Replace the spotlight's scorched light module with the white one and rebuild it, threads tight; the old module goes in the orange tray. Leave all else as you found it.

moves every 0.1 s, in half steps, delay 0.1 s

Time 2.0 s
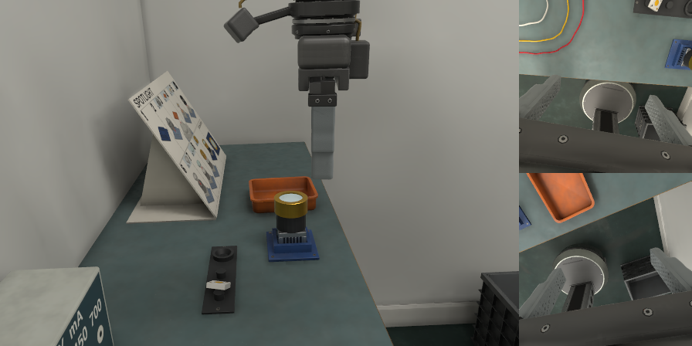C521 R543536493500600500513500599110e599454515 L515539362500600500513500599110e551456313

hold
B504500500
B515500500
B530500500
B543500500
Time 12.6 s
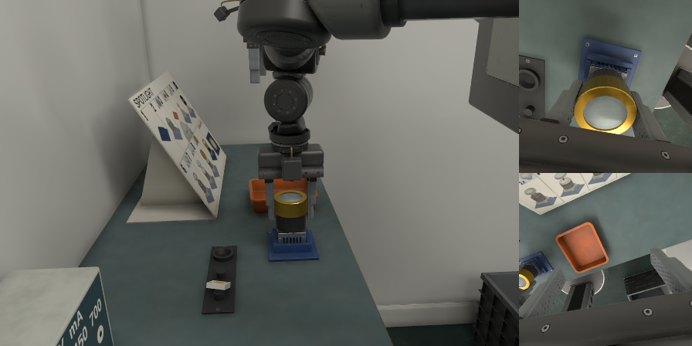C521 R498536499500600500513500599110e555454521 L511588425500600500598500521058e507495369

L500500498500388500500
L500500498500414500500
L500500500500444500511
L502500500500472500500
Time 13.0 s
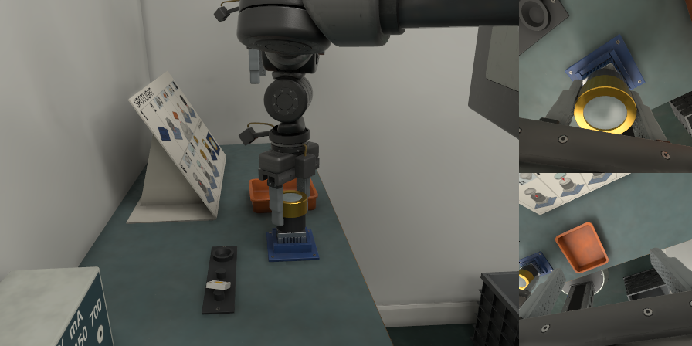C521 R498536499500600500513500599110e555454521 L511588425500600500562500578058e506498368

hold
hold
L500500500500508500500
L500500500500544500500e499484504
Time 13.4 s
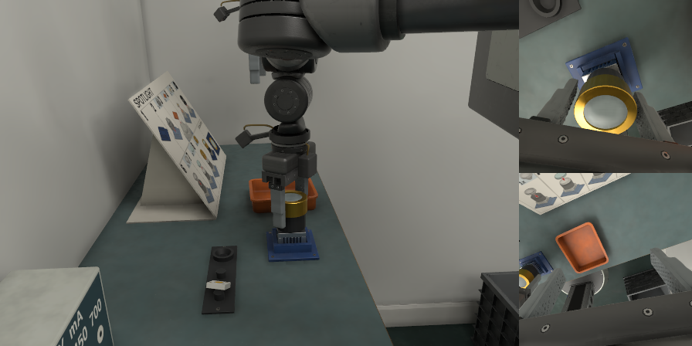C521 R498536499500600500513500599110e555454521 L511588425500600500556500583069e506499368

L500498500500582500500
L500498500500604500500
L500498500500608500500e506470509
L500500498500608500500
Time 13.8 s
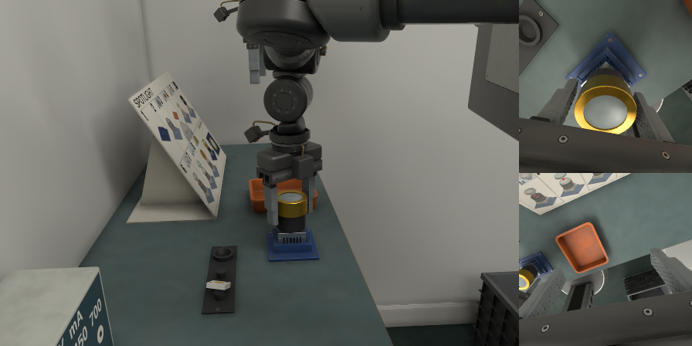C521 R498536499500600500513500599110e555454521 L511588425500600500592500540069e507493370

L500500498500608500500
L500500500500608500500e508466511
L500500500500610500500
L500498500500608500500e506484507
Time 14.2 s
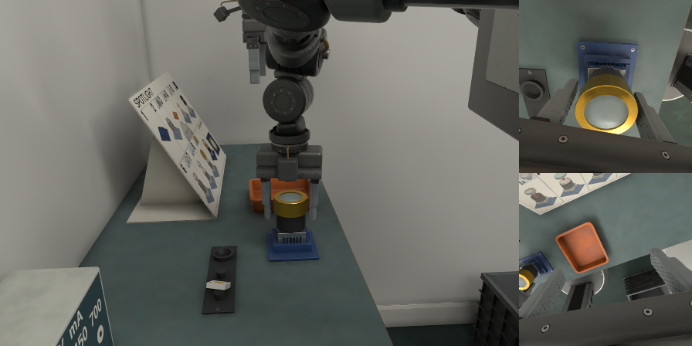C521 R498536499500600500513500599110e555454521 L511588425500600500594500465069e509487372

L502500500500608500500
L500500500500608500500e500500500
L500500500500610500500e497504496
L500500500500608500500
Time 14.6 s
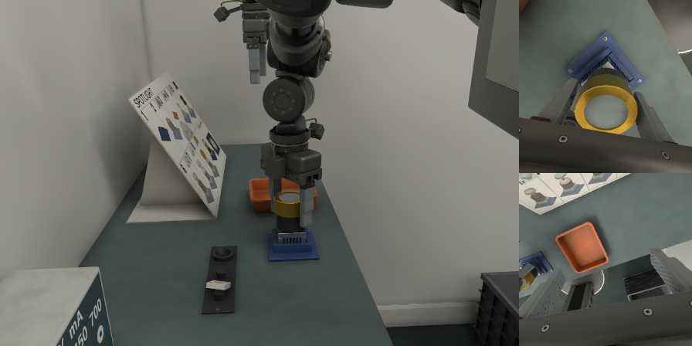C521 R498536499500600500513500599110e555454521 L511588425500600500544500410069e509487372

L500500500500608500500e500500500
L500498500500610500500
L500500500500608500500e497500495
L500500498500608500500e500500500
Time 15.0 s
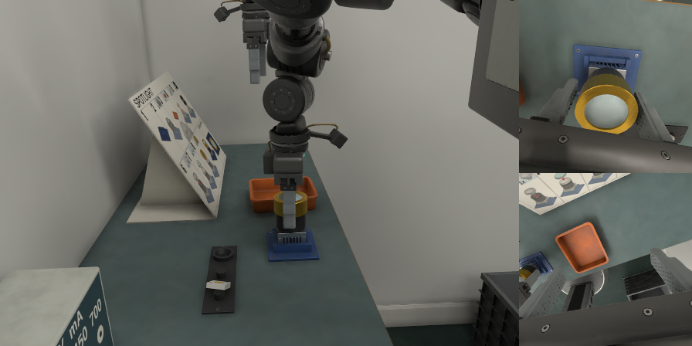C521 R498536499500600500513500599110e555454521 L511588425500600500470500405069e510486373

L500500498500610500500e497504496
L500500500500608500500e497504496
L502500500500602500500
L502500500500566500500e500496498
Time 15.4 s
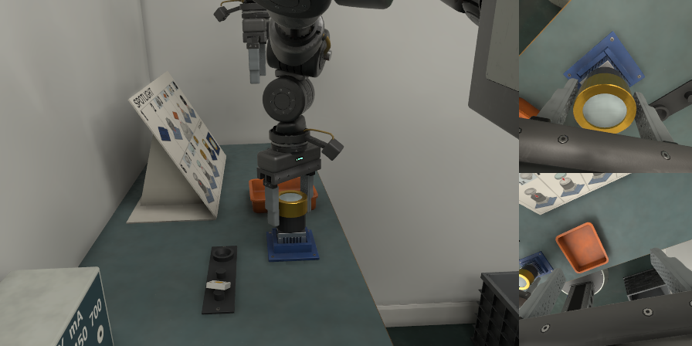C521 R498536499500600500513500599110e555454521 L511588425500600500412500452069e509486372

hold
L500500500500504500500
L498500500500500500478
hold
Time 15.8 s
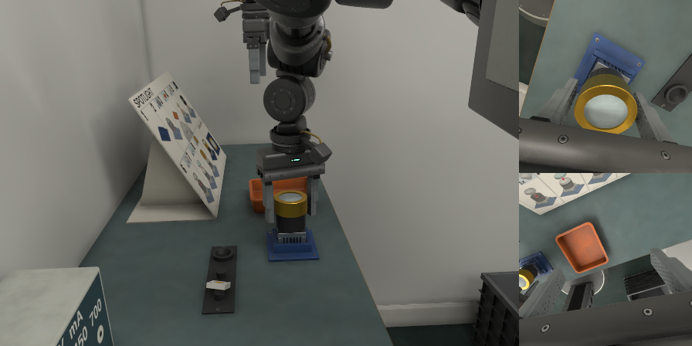C521 R498536499500600500513500599110e555454521 L511588425500600500404500471069e509486372

hold
hold
hold
hold
L500500498500454500500
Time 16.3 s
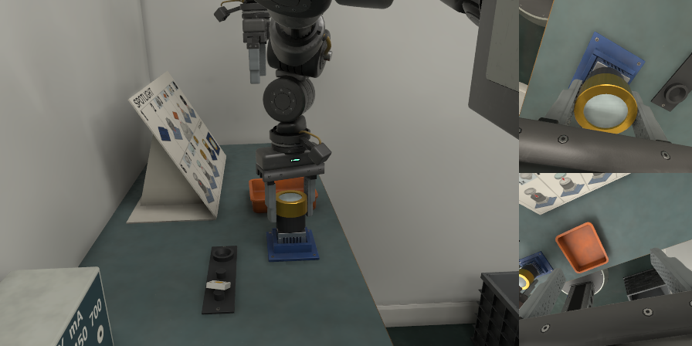C521 R498536499500600500513500599110e555454521 L511588425500600500404500471059e509486372

L500500498500408500500
L500500498500386500500
L500498500502384500500
L500498500502384500500
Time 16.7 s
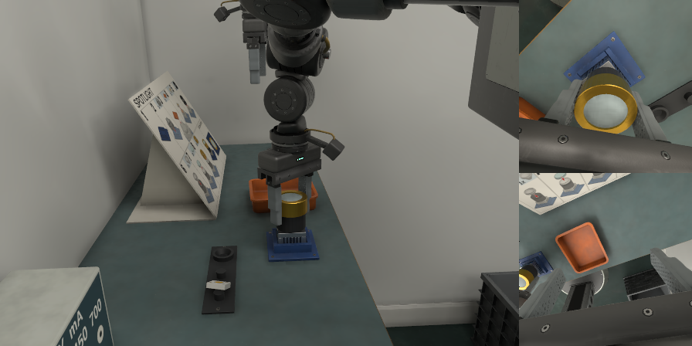C521 R498536499500600500513500599110e555454521 L511588425499600500438499422059e508492370

L500500500500384500500
L500500500500384500500e498508498
L500500500500384500500e498498500
L500500500500384500500e498492500
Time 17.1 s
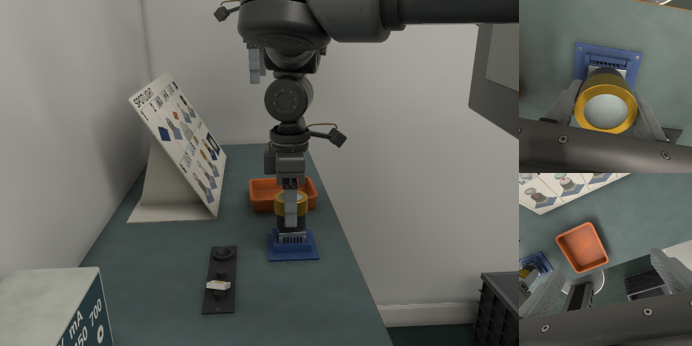C521 R498536499500600500513500599110e555454521 L511588425500600499514499401059e507495370

L500498500500382500500e500496500
L500498500500384502500e498502498
L500498500500382502500e498500498
L498500500500382500500e498500498
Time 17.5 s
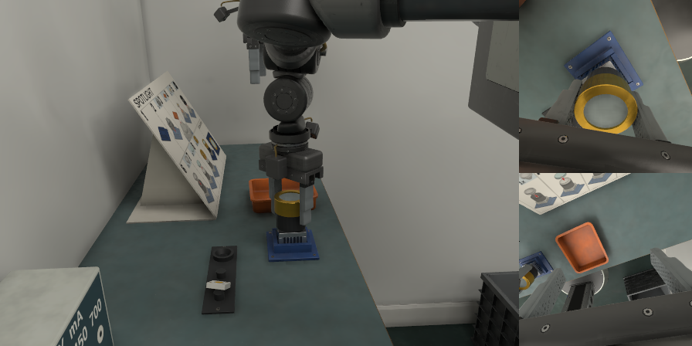C521 R498536499500600500513500599110e555454521 L511588425500600499582499443059e507495369

L498500500500382500500e500496500
L498498500500384502500e497504496
L498498500500384502500e497500496
L498500500500382500500e497506496
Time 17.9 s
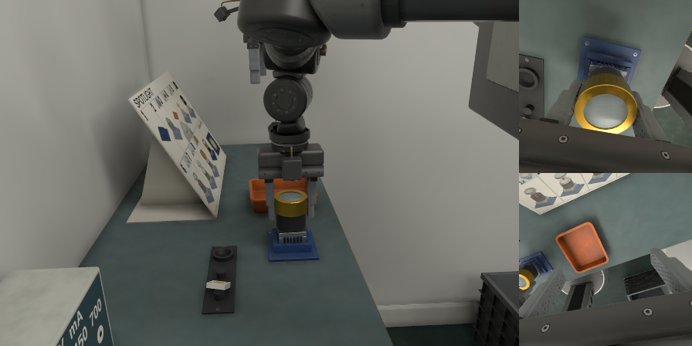C521 R498536499500600500513500599110e555454521 L511588425501600500598499521059e507496369

L498500500500388500500
L498500500500412502500
L498500500500444502510e498500500
L498500500500472500500
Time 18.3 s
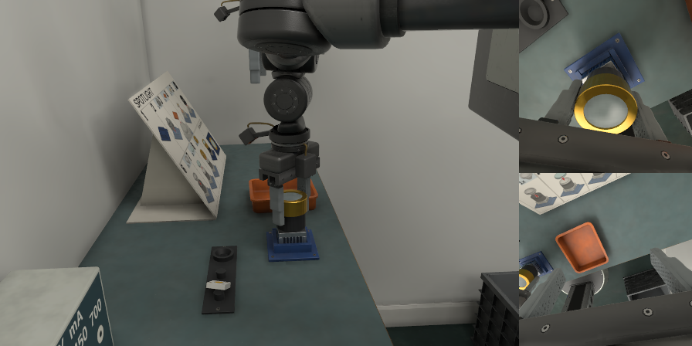C521 R498536499500600500513500599110e555454521 L511588425501600500562499578059e506498368

hold
hold
L500498498500508502500
L500498498500544502500
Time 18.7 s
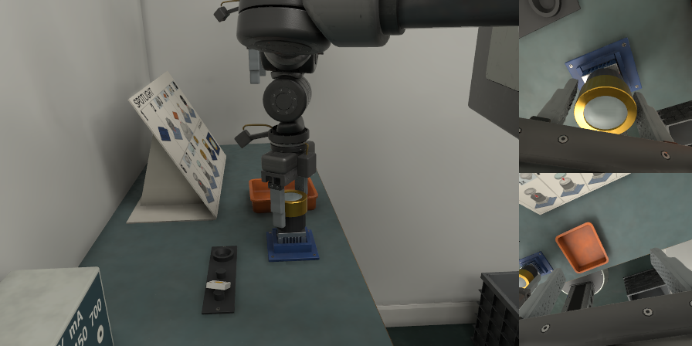C521 R498536499500600500513500599110e555454521 L511588425501600500556499583069e506497368

L500500500500582500500
L502500500500604500500
L502500500500608500500e506468509
L500500500500608500500
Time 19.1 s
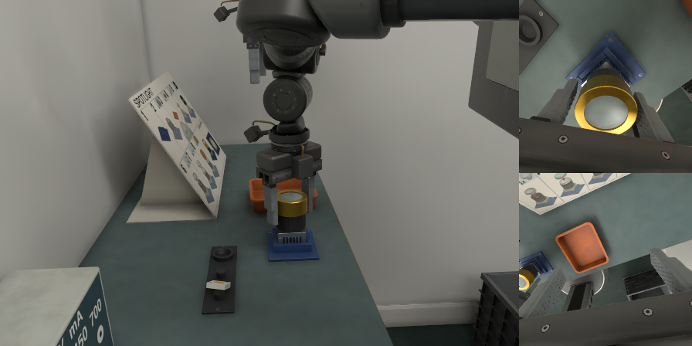C521 R498536499500600500513500599110e555454521 L511588425500600500592500540069e507492370

L500500500500610500500
L500500500500610500500e511468514
L500498500500608500500e508476511
L500498498500608500500e506486507
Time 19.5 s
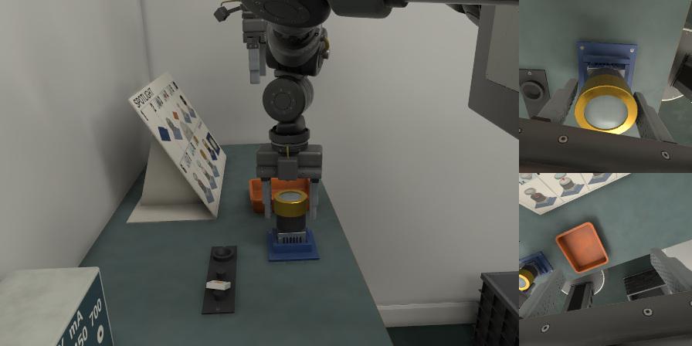C521 R498536499500600500513500599110e555454521 L511588425500600500594500465069e509487372

L502500500500608500500e500500500
L500500500500608500500e500502500
L500500500500608500500e497504496
L500498500500608500500
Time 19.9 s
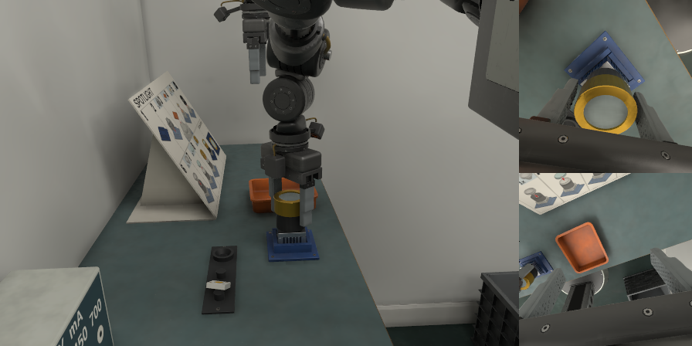C521 R498536499500600500513500599110e555454521 L511588425500600499544499410069e509486372

L502500500500610500500e500498500
L500500500500610502500e500502500
L500500500500610500500e497502495
L500500498500608500500e497500495
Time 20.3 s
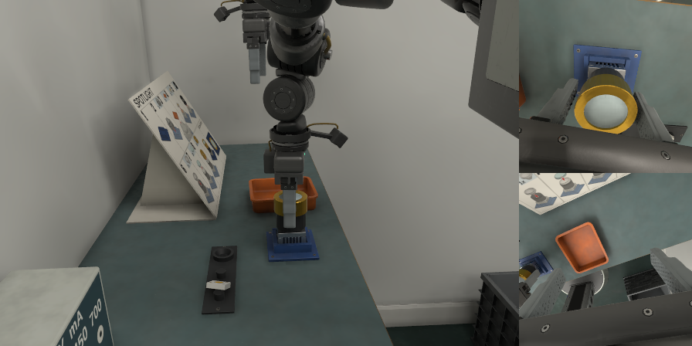C521 R498536499500600500513500599110e555454521 L511588425499600500469499405069e509486372

L500500500500608500500
L500500500500608500500e500500500
L500500500500602500500
L500500500500566500500
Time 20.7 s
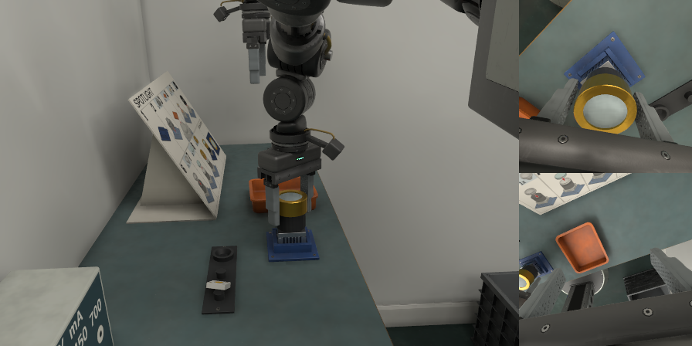C521 R498536499500600500513500599110e555454521 L511588425500600500412500452069e509486372

L500500500500528500500
hold
L500498500500500500460
L500498498500498500460
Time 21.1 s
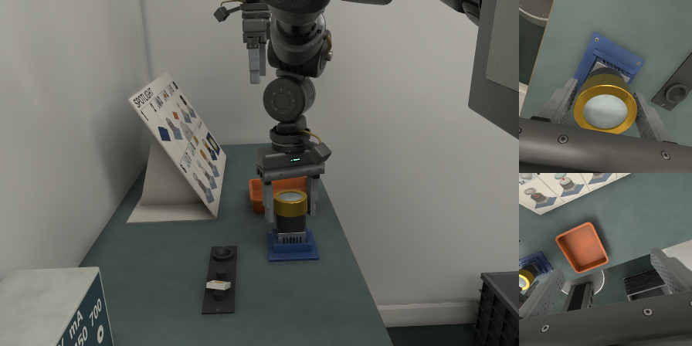C521 R498536499500600500513500599110e555454521 L511588425500600500404500471069e510485373

L500500500500498500460
L500500500500500500460
L500500500500500500490
L500500500502500500490
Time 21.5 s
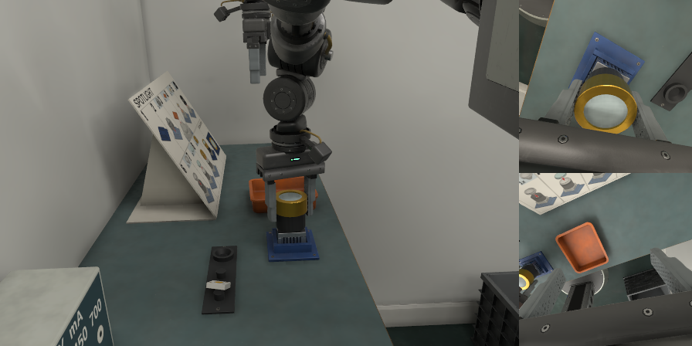C521 R498536499500600500513500599110e555454521 L511588425499600500404499471059e510485373

L500500500502500500490
hold
L500500500500500500500
hold
hold
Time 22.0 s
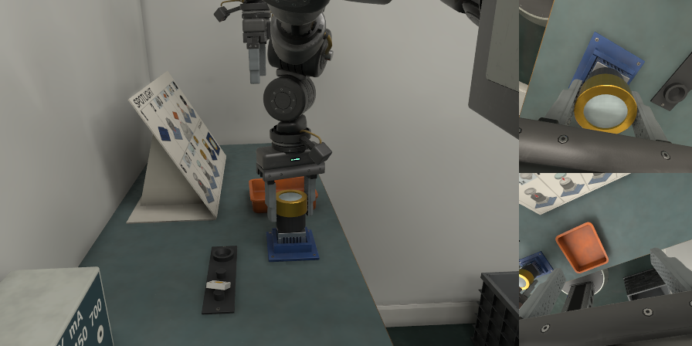C521 R498536499500600500513500599110e555454521 L511588425499600500404499471059e510485373

hold
L500500500500456500500
L500500500500412500500
L500500500502390500500
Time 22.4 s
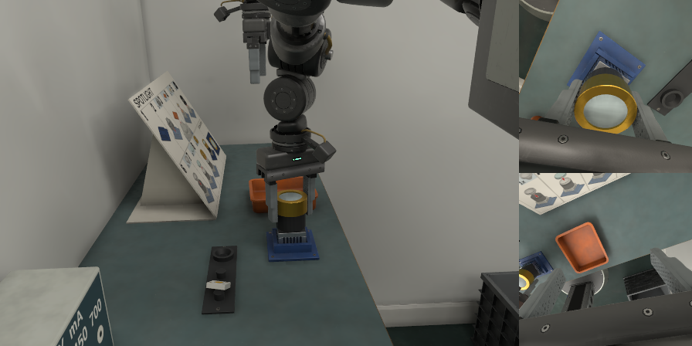C521 R498536499500600500513500599110e555454521 L511588425499600500417499445059e509487372

L500500498502390500500
L500500498502388500500
L500500500500386500500
L498500500500388500500e495524495
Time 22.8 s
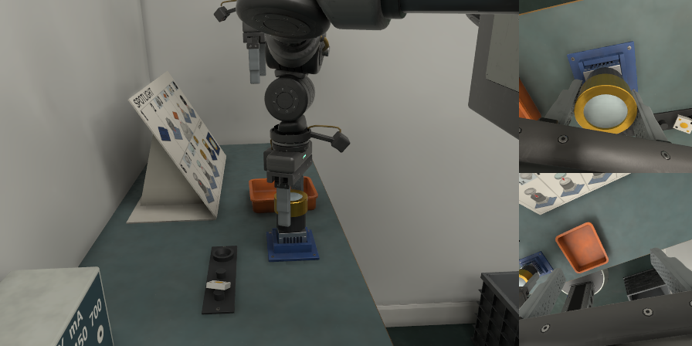C521 R498536499500600500513500599110e555454521 L511587425500600500480500402059e507494370

L498500500500388500500e498508498
L498500500502388500500e497496496
L498500500500386500500e498494500
L498500500500388502500e500500500
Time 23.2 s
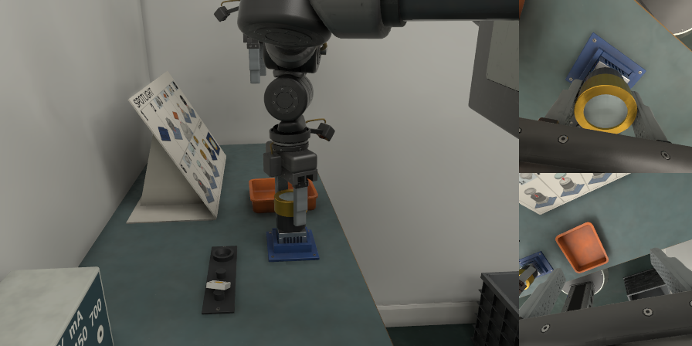C521 R498536499500600500513500599110e555454521 L511587425501600499555499417059e507495370

L498500500500388502500e500504498
L498500500500388502500e498500498
L498500500500388502500e500498500
L498500500500388502500e500496500
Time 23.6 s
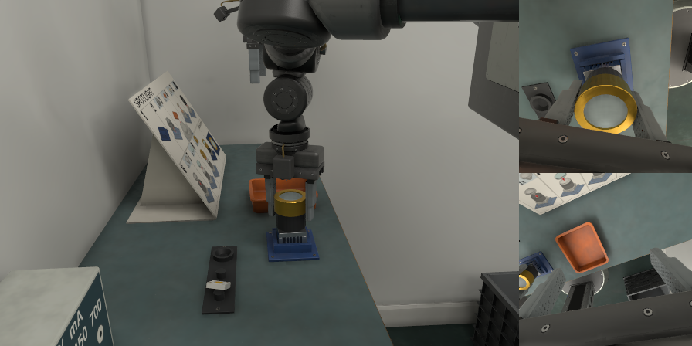C521 R498536499500600500513500599110e555454521 L511587425501600499598499480059e507495369

L498498498500388502500e497498496
L498498498500388502500e497494496
L498496500500392500500
L500496500500416500500e500504498
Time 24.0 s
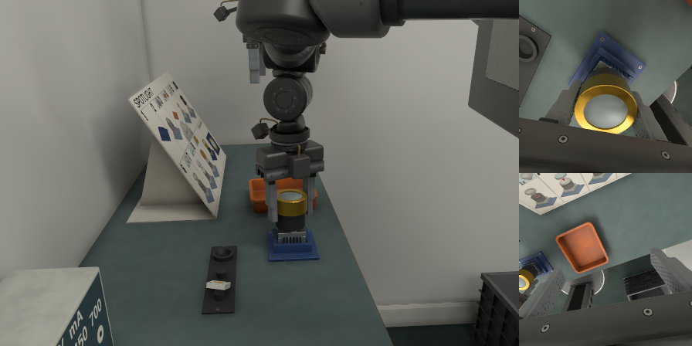C521 R498536499500600500513500599110e555454521 L511587425501600500584499555059e507495369

L500492500500442500500
L500486500500460500500
L500480500500466500500e500486498
L500476500500478500500e502468502
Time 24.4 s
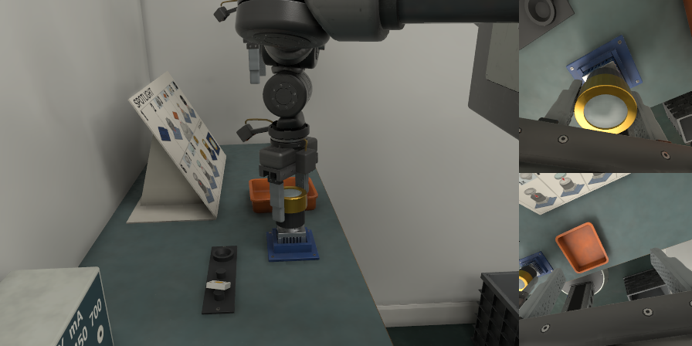C521 R498536499500600500513500599110e555454521 L511585425501600500560500580059e506495368

L502470500500488500500
L502470500
L500474500
L500484500
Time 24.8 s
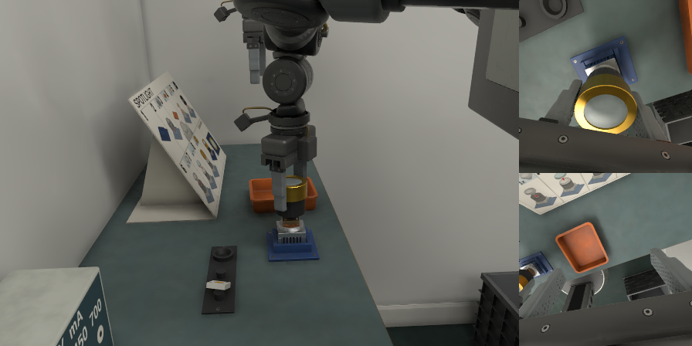C521 R498536499500600500513500599110e555454521 L511579425501600500556499583059e507489368

L500492498
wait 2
L502498500
hold
L500498500
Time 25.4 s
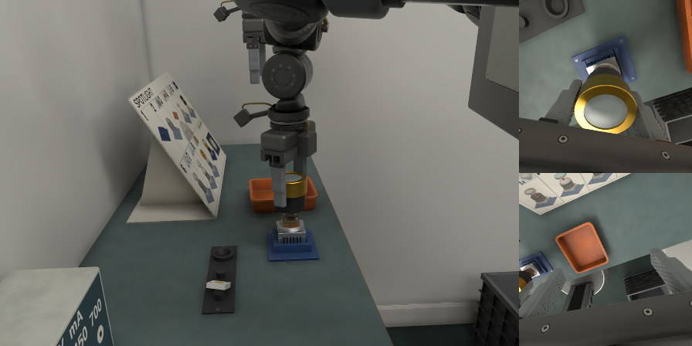C521 R498536499500600500513500599110e555454521 L511578425501600500556500583059e507489368

hold
R502504491500494500460 L504498491500502500500
R505512474500484500460 L509496474500508502500
R509524453500470500460 L517494452500516502500
R511536432500456500460 L524492428500522500500e478480441
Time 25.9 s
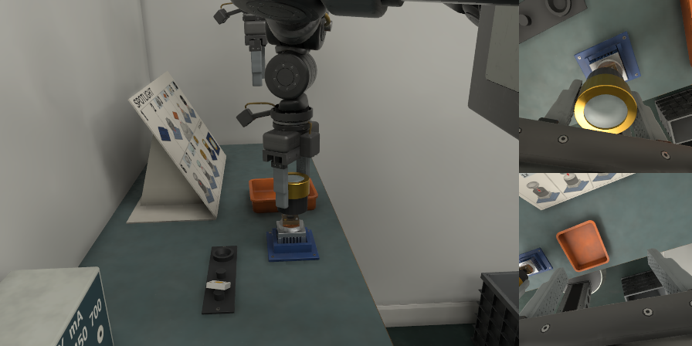C521 R499538495500600500502500600088e553455520 L512578420500600500560500580059e505488363

R513546416500446500460 L531492412500526500500e481462435
R514548409500442500472 L535492403500530500500e481462428
R516550409500440500500 L539490400500530498500e483472426
R516550409500440500500 L537490401498530498500e485480427
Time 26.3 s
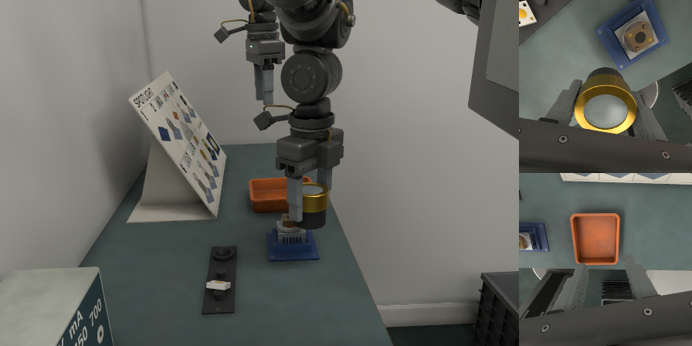C521 R502548477500600501463499593046e546457514 L519576402499600501575500566059e501481349

R516552407500440500500 L535492403498530498500e488486429
R514550407500440500500 L531494412498528498500e491488436
R514550407498438500500 L526492427500522500500e495488448
R514550409498440498500 L518494449500516500500
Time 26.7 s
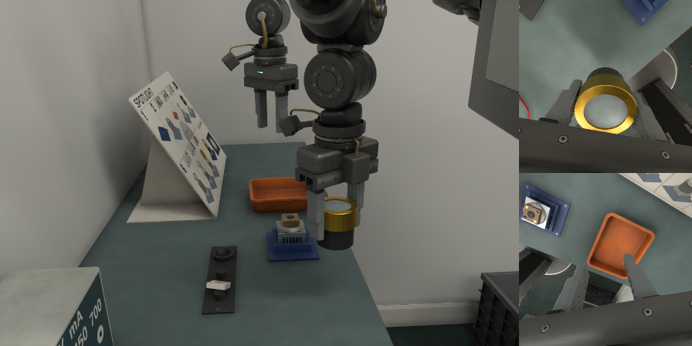C521 R505559458500600501428499569046e535461503 L525575384500600500586500551059e499479336

R516552409498440498500 L510496471
R516552409500440500500e449524423 L504500489
R514552409500438500500e453526418 L502500498
R515552411500440500500e457532417 L502500500500502500500
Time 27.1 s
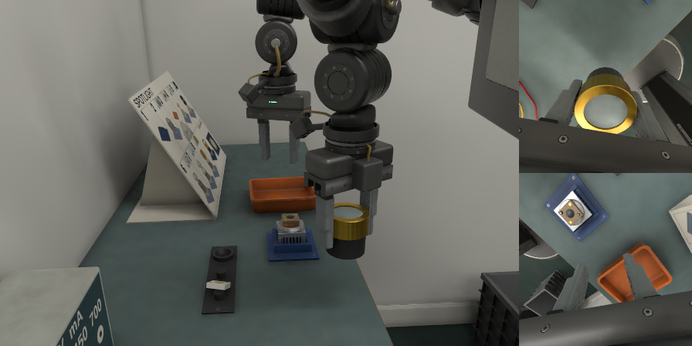C521 R508569440500600501405500532046e524466488 L527575380500600500588500548059e499479333

R514554420498446500500e464536424
R512554436498454500500
R508548458500468500500 L500498502
R503536477
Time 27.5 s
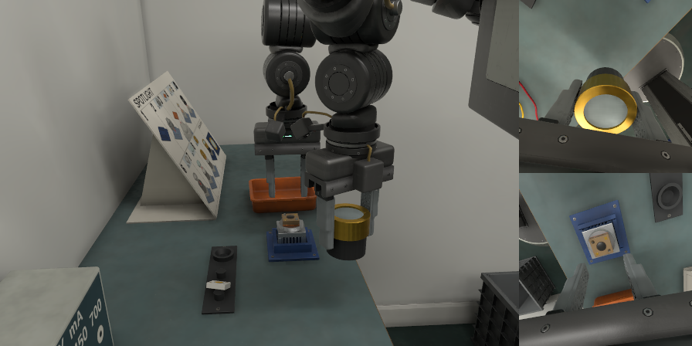C521 R510580426500600501400500500046e518474474 L527575380500600500588500547059e499479334

R502522489498496502500
R502510498
hold
hold
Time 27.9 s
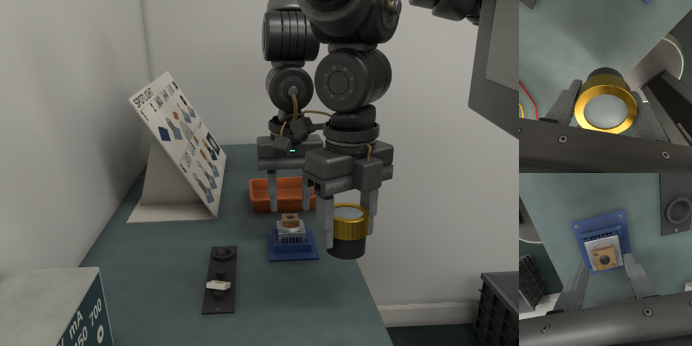C521 R510583425500600500400500498046e517476473 L527574380500600500588500547059e499478334

hold
R500510500
R500518502500500498500
R500522502
R500518502
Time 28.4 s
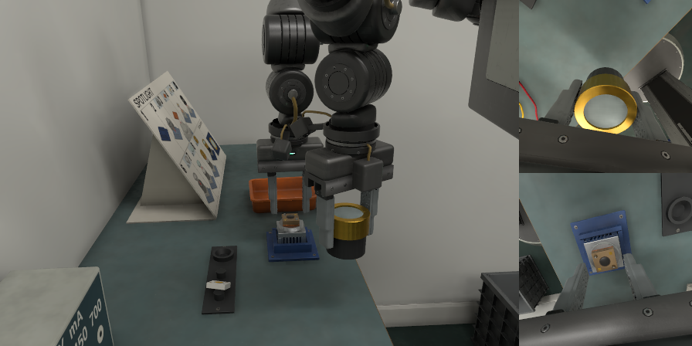C521 R510586425500600500400500498046e517479473 L527574380500600500588500547059e499478334

R500514500
R502512500
hold
hold
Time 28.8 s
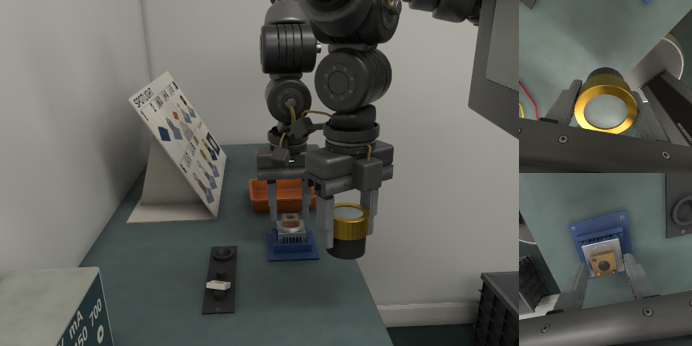C521 R510589425501600500400501498046e516481473 L527574380500600500588500547059e499478334

hold
R500500498500502500460
R500500498500502500460
R500500500500500500460
R500500500500500500468
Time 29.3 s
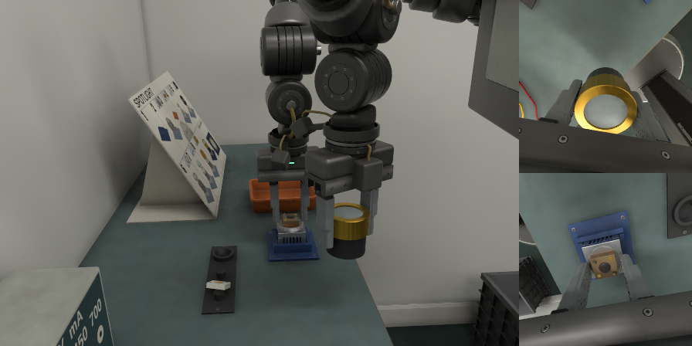C521 R510589425501600500400501499029e516481473 L527574380500600500588500547059e499478334

hold
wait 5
R500490500
R500480502
R499470506
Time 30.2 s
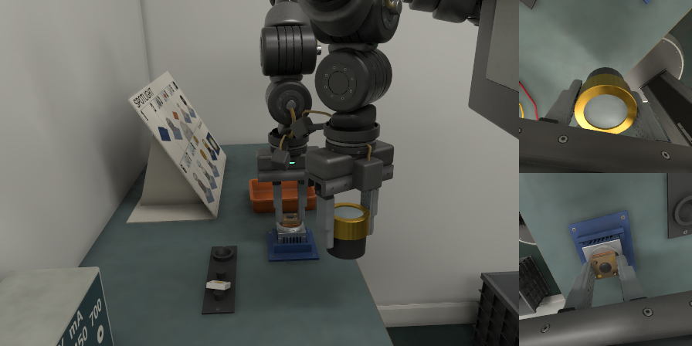C521 R510588425500600500400500499029e517480473 L527574380500600500588500547059e499478334

R499468515
R500472539
R501480565e521474555
R500492590
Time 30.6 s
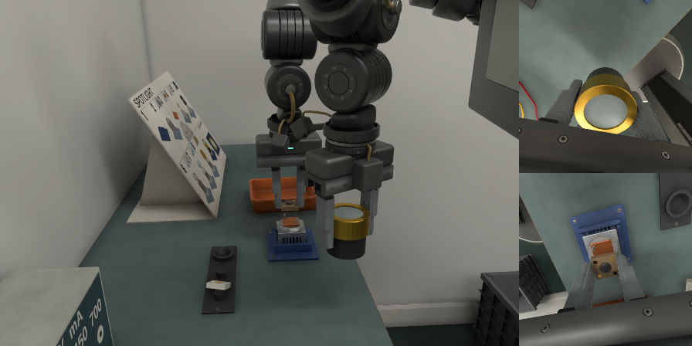C521 R510582430500600500400500499029e519475480 L527574380500600501588500547059e499479333

R498500602e531508594
R499506606e537522603
R497506607e542522597
R499508606e548528596
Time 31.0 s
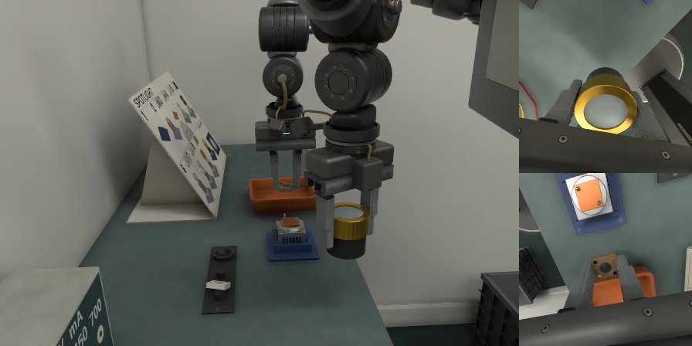C521 R510582451500600500400500499029e527477500 L527575380500600500588500547059e499479333

R498508602e551526588
R501518594e548530576
R500526580e541538563
R498530551e524538538
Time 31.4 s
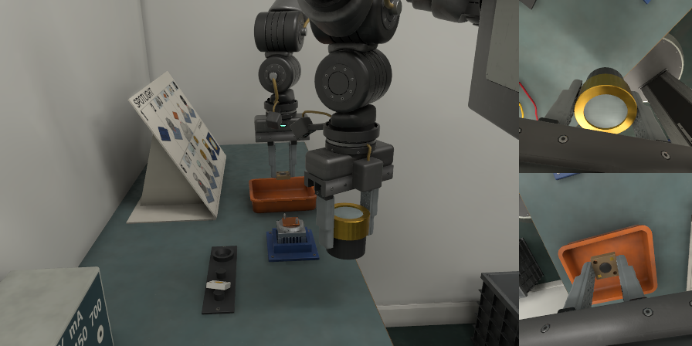C521 R510585471501600500400501499029e537484516 L527574380500600500588500547059e499478333

R499528525
R499518506
hold
hold
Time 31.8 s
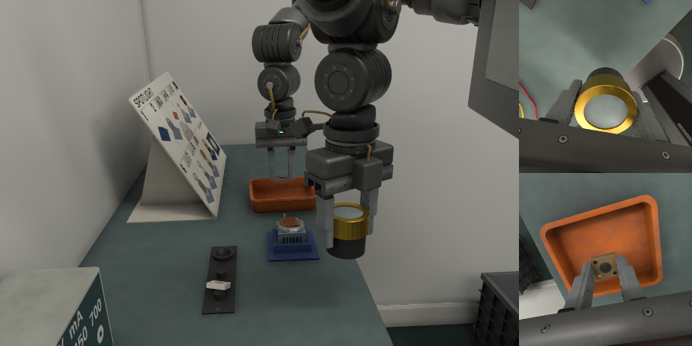C521 R509590476501600500400501499029e538487518 L527575380500600500588500547059e499479334

hold
hold
R500516500
R500534498500500502500
